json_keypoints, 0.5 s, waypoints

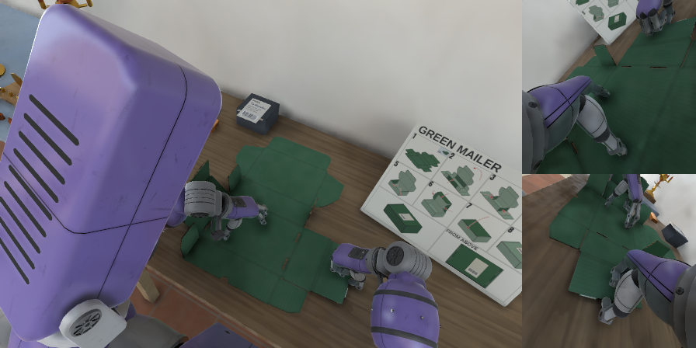R 490 -293 -1, -1 -8 -100, 22 97 -8, 7, tips 15 17 108, 20 36 72, 6 44 75, -10 40 66. L 478 -10 15, 3 -1 -100, -85 52 -3, 96, tips 15 12 122, 24 -104 125, 6 -106 125, -10 -40 66. Base. Camera 88 -219 788, 58 26 -77, 48 -88 6
{"right": {"points": [490.7, -284.2, 118.7, 486.6, -306.7, 0.1, 492.7, -280.1, -2.0], "thumb": [15.5, 17.2, 107.9], "index": [20.1, 35.5, 71.8], "middle": [6.1, 43.7, 74.6], "ring": [-10.0, 40.3, 66.5]}, "left": {"points": [474.7, -8.8, 134.8, 428.7, 20.0, 13.0, 527.5, -40.7, 16.6], "thumb": [14.9, 12.4, 122.1], "index": [23.8, -103.8, 125.0], "middle": [6.1, -106.4, 125.0], "ring": [-10.1, -39.8, 66.1]}, "base": [0.0, 0.0, 0.000]}

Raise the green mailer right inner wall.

{"right": {"points": [491.0, -262.7, 161.8, 487.1, -283.7, 43.1, 492.7, -259.2, 41.3], "thumb": [15.9, 18.8, 106.1], "index": [20.0, 35.7, 72.3], "middle": [6.1, 43.6, 74.6], "ring": [-10.0, 40.2, 66.5]}, "left": {"points": [475.8, -9.0, 122.8, 430.2, 18.9, 2.7, 521.7, -37.8, 3.0], "thumb": [15.3, 8.3, 123.1], "index": [23.6, -105.6, 124.3], "middle": [7.6, -99.1, 126.8], "ring": [-10.2, -39.8, 66.0]}}
